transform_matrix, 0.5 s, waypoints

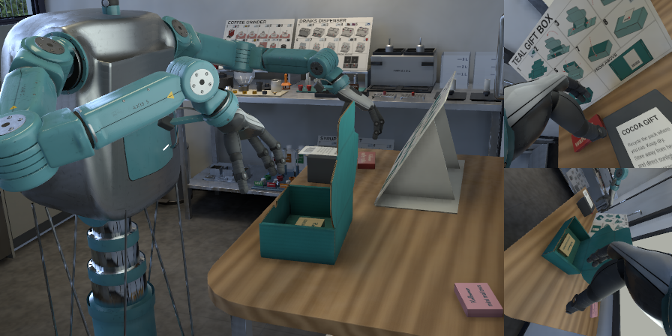R 479 -202 204, 33 -7 -94, 20 98 0, 92, tips 15 -7 125, 21 100 126, 4 100 125. L 530 457 114, -1 0 -100, -99 -12 1, 70, tips 15 -4 124, 21 -89 125, 4 -89 125. Base. Camera 830 -1115 539, -35 88 -31, 93 36 -5
right matrix: -0.921 0.201 0.334 0.479 0.188 0.980 -0.071 -0.202 -0.342 -0.002 -0.940 0.204; gripper: 0.092; thumb: 0.015 -0.007 0.125; index: 0.021 0.100 0.126; middle: 0.004 0.100 0.125
left matrix: 0.123 -0.992 -0.007 0.530 -0.992 -0.123 -0.002 0.457 0.001 0.007 -1.000 0.114; gripper: 0.070; thumb: 0.015 -0.004 0.124; index: 0.021 -0.089 0.125; middle: 0.004 -0.089 0.125
base: 0.000 0.000 0.000

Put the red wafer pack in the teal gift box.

right thumb: 0.015 -0.006 0.125; middle: 0.004 0.101 0.125
left matrix: 0.144 -0.990 -0.003 0.534 -0.990 -0.144 -0.002 0.554 0.002 0.004 -1.000 0.096; index: 0.021 -0.090 0.125
